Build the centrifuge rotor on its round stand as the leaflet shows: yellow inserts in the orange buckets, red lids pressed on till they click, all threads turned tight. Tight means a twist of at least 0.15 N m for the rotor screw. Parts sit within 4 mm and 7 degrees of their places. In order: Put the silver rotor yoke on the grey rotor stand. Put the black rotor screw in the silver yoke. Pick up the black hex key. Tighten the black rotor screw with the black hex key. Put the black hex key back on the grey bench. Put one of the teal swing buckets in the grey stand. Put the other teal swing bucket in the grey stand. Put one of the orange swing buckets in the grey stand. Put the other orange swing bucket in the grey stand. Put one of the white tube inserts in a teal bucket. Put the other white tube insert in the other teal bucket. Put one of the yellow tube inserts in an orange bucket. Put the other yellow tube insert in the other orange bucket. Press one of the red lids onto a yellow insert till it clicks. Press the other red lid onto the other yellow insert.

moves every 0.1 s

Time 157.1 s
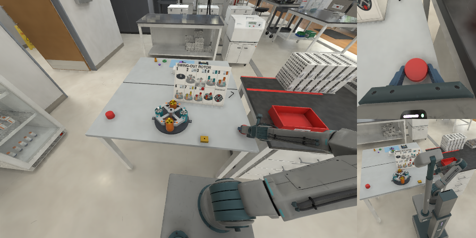C550 R613669369510577563599500485058e620562272 E506550

R498496500500500500490
R496489500500498500490
R486482500500495500500
R470479500500491500500
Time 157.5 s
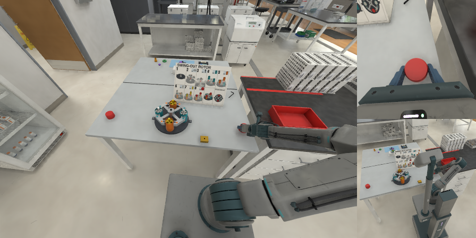C550 R609664369507577564599500489058e617558272 E506550

R456480500500488500500
R449481499500486500500
R446483499500486500500
R446484500500486500500
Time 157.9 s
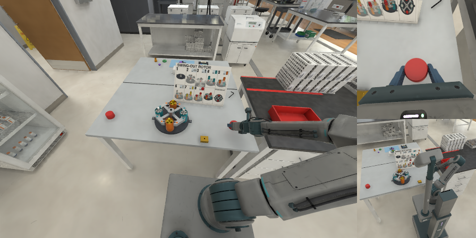C550 R587657368495577564600500509058e610549273 E506550

R446485500500486500500
R446485499500486501500
R445485499500486501500
R445486499500486500500
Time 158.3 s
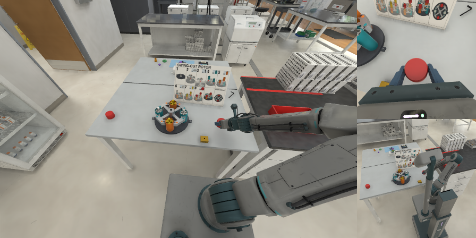C550 R564651368481577561596500529058e602543277 E506550

R445486499500486500500
R445486498500487500500
R445486498500487501500
R445486498500487501500
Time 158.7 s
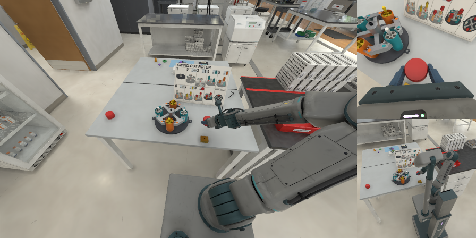C550 R542645367470577556589500546058e593537282 E506550

R446486499500486500500
R446487498500486500500
R445487498500486500500
R445487497500486501500
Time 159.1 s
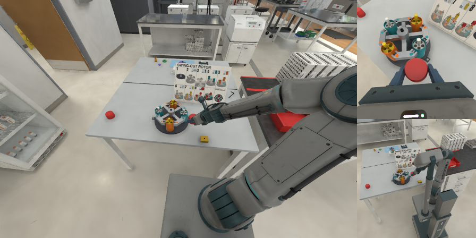C550 R519640366460577549577500563058e580532288 E506550

R447487497500487501500
R450488498501487500500
R457491498501489500500
R469494498500491500500
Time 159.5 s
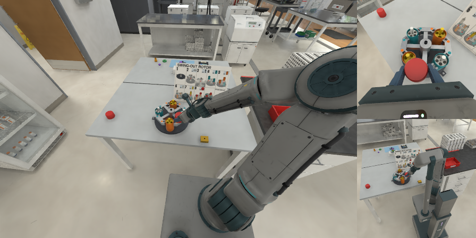C550 R499636365452577542565500576058e569529293 E506550

R482497499
R492498500500498500500
hold
hold
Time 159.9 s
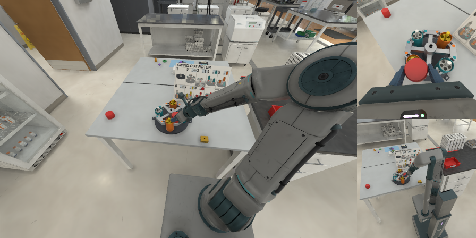C550 R496635365451577540563500578058e565528294 E506550

hold
hold
R493500503
R485500506
R476502510
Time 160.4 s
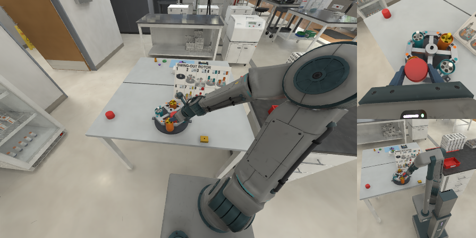C550 R493635367451577540563500578058e563528296 E506550

R473504511
R480510508
R490516504
R498519502
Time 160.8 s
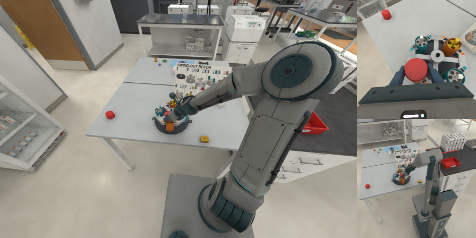C550 R485639370451577540563500578058e559531305 E506550

R500517500
R500510499
R500504499
hold
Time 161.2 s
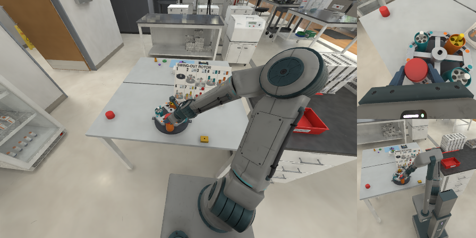C550 R485644370451577540563500578058e563536310 E506550

hold
R500502501
R500505502
R500509501
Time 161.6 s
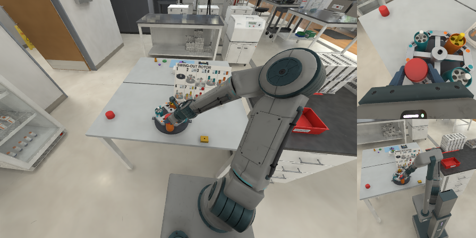C550 R485645371451577540563500578058e563537312 E506550

R500511500
R500511500
R501513500
hold
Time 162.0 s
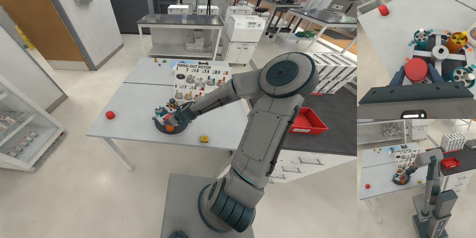C550 R484647371450576541563499578059e566540316 E506550

R501512501498500499500
hold
hold
hold
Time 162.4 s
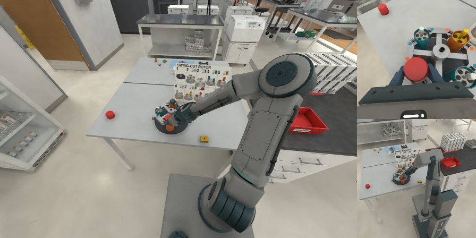C550 R485648371450576541563500578059e567541316 E506550

R501503500
R501499500
R501495500
R501492500
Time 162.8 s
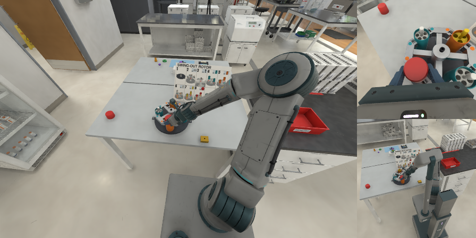C550 R485648370450577540563500578058e565539314 E506550

R501493500
hold
hold
R501502500
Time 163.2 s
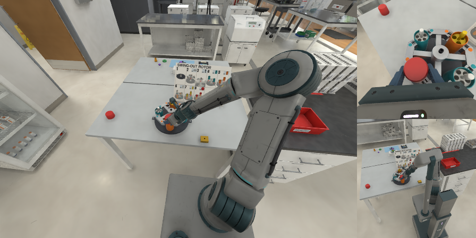C550 R485646370450577540563500578058e564538313 E506550

R501504500
R501504500
hold
hold
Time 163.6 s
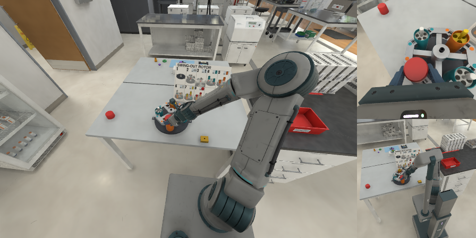C550 R485648370450577540563500578058e565539315 E506550

hold
R501499500500500500510
R501499500500500500505
hold
hold
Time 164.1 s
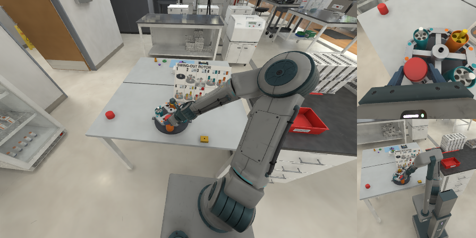C550 R485648371450577540563500578063e565539314 E506550

hold
hold
R499491500501499500500
R497480501501498501500
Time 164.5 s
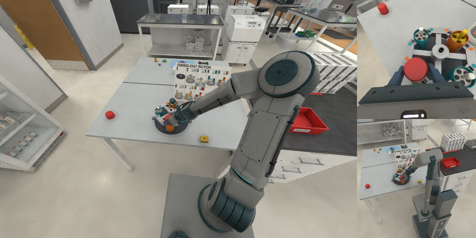C550 R485646370450577540562500578063e564538313 E506550

R490466502501498502500
R480460505502497502500
R464469508502496502500
R452486511501497502500
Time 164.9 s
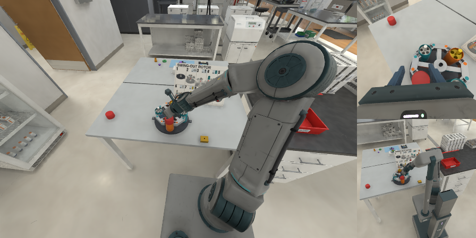C550 R476633373447575540559500581063e554530304 E506550

R446501514501497502500
R445510514
R446513513501499501500
R445514513501499501500
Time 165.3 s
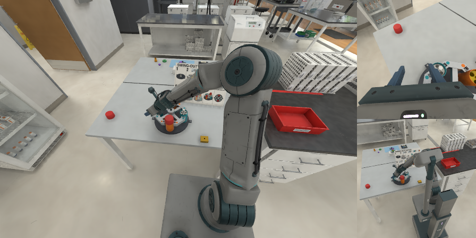C550 R454635378444573538557500582063e537535313 E506550

R446514513501498501500
R446514513501498501500
R446514513501499502500
R446514513502499502520
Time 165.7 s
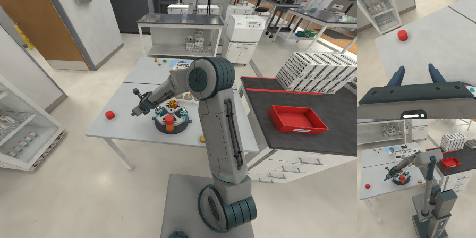C550 R431640384441572537554501584063e518543320 E506550

R446514514502499501500
R445513513501498501500
R445513512501498501500
R447514514501499501500e454536499
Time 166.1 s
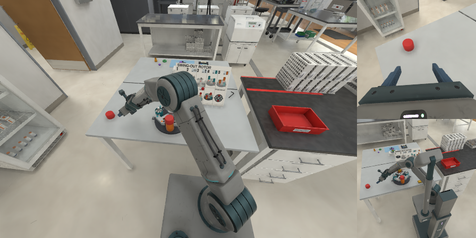C550 R408646390439570537552500585083e496554320 E506550

R447514514501499502500e455540499
R447515514501499502500e456545497
R447514513502498502500
R452514512
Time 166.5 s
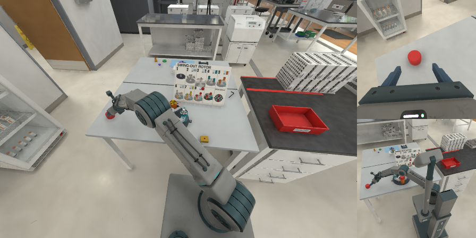C550 R385651396437568536550500587083e477572318 E506550

R463512509501498501500
R475510506501498502500
R489506505
hold
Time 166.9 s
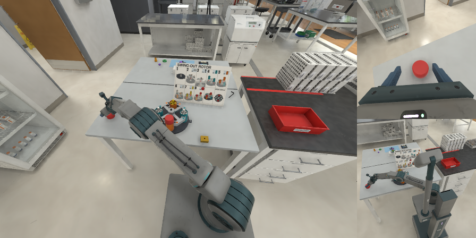C550 R373655398435567535548500588083e470588318 E506550

hold
hold
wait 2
R501500500
R501500501
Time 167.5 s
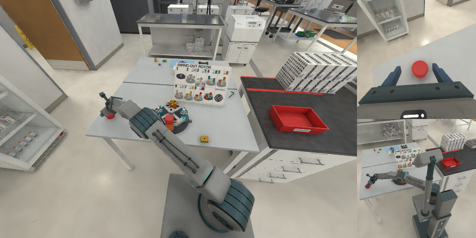C550 R373655399435567536548500588083e470588318 E506550

R501500501
hold
hold
hold
R499507504
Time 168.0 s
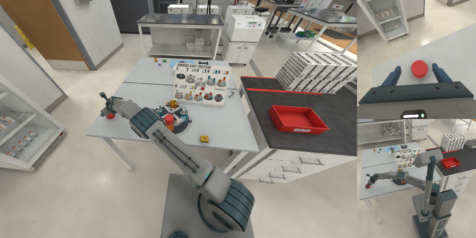C550 R373655399435567536548500588083e470588319 E506550

R497515507
R495524509
R494527507
R494525505
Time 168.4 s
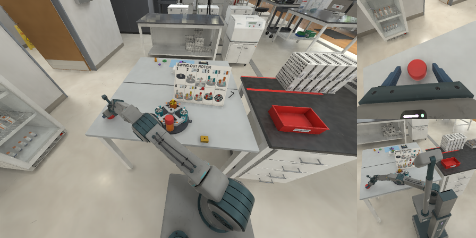C550 R372664402435567536548500588083e469599321 E506550

R495519503
R497511501
hold
hold
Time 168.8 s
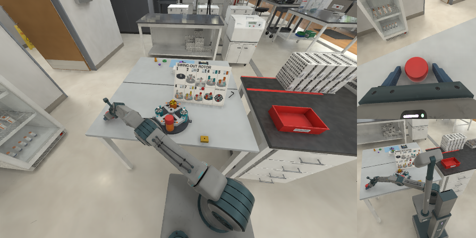C550 R370669403435567536548500588083e468607322 E506550

hold
R500499500500500500460
R500499500500500500460
R500500500500500500460
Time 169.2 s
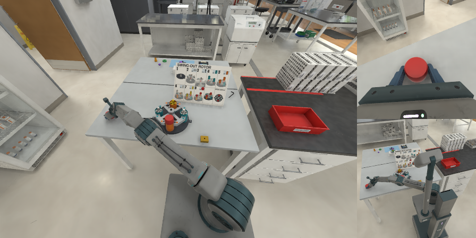C550 R370669403435567536548500588058e468607322 E506550

R500500500500500500490
R501495500500500500490
R503486500500501500490
R512477501500502500500
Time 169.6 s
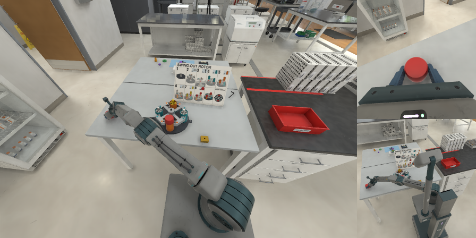C550 R371667403435567536549500587058e468604321 E506550

R527471502500503500500
R541471502500504499500
R550474501500503499500
R554479500499502499500e542444512
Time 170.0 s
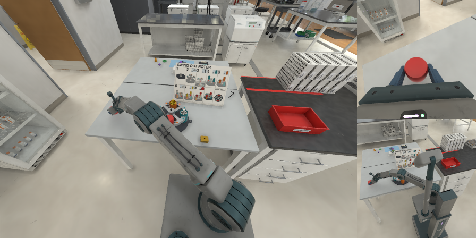C550 R385655403437567539553500585058e476580322 E506550

R556481501499502500500
R556482501499502500500
R555485500
R555486500500501500500
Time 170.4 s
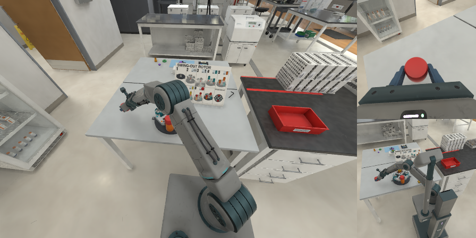C550 R408648403438567541555500584058e497562327 E506550

R557486501500502500500
R557486501
R556487500499501500500
R557487501499501500500
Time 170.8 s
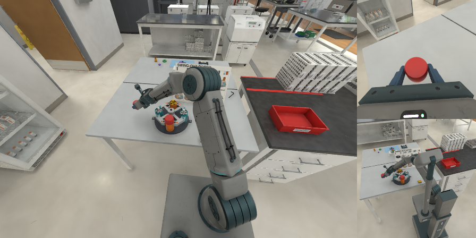C550 R432642402439567542556500583058e520552330 E506550

R557487501499501500500
R557487501500501500500
R557488501500502500500
R558489501
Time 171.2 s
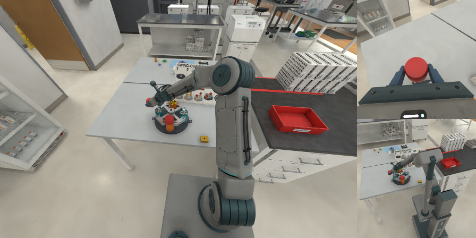C550 R455637402440567543558499581058e540546327 E506550

R557490500499502500500
R556492501499502500500
R554494501500503500500
R546499500500503500500
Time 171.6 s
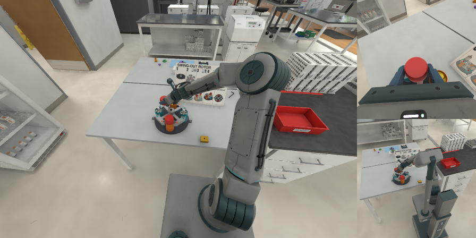C550 R479634402442568545561500580058e556541320 E506550

R532504500500503500500
R517507501
R507505501
hold
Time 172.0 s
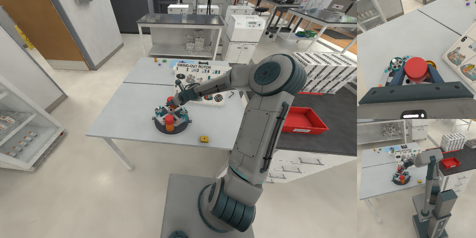C550 R488635401443568546562500578058e563542319 E506550

hold
hold
hold
R501500507
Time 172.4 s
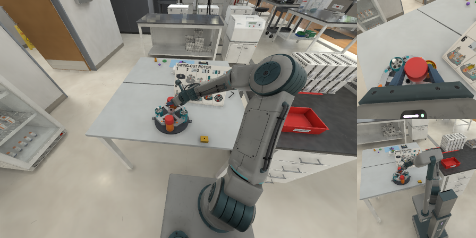C550 R488635402443568546563500578058e563542319 E506550

R503500516e496505507
R504501525e493508511
R505503529e491510513
R503508522e496512514
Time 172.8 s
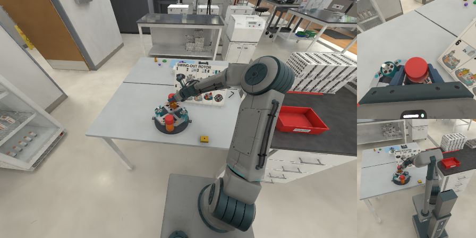C550 R489636412443568546562500578058e560545323 E506550

R502515512e504514514
R502518504501501501500e509514512
R501517501e509513510
R500510499500500500500e506508506
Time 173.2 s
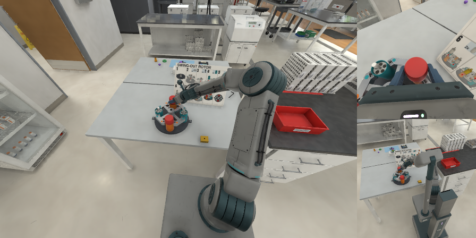C550 R490643414442567547563500578058e562551329 E506550

hold
R500500500
hold
R500500500
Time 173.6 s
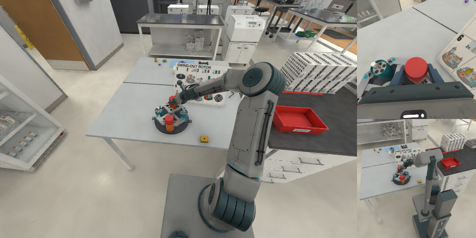C550 R490644414442567547563500578058e563552329 E506550

hold
R500499499
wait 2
R500502500
R500505500
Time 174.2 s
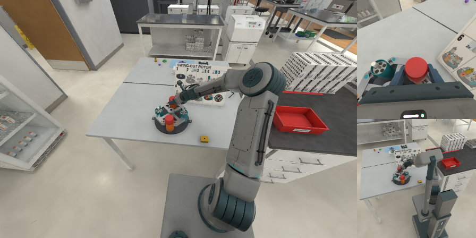C550 R489644414442567547563500578058e563552329 E506550

R500508500
R500510500
R500511500
R501512499
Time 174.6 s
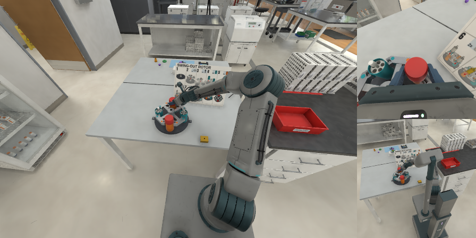C550 R489646414442566548563499578058e565555332 E506550

hold
hold
hold
R500507499
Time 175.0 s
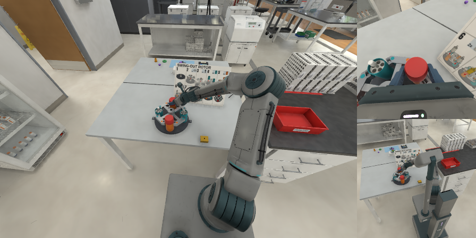C550 R489646414442566548563499578058e567556332 E506550

R500502499
R500497499
R500493499
R500492499
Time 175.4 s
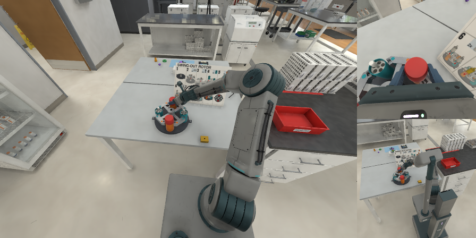C550 R489645414442567547563500578058e564553330 E506550

hold
hold
hold
hold
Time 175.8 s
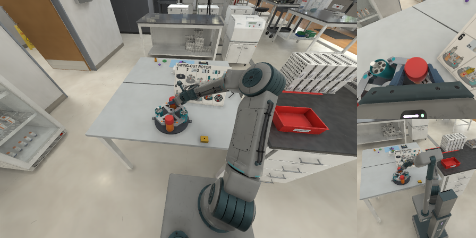C550 R489644414442567547563500578058e563552330 E506550

R501502500
R501505500
hold
R500502499
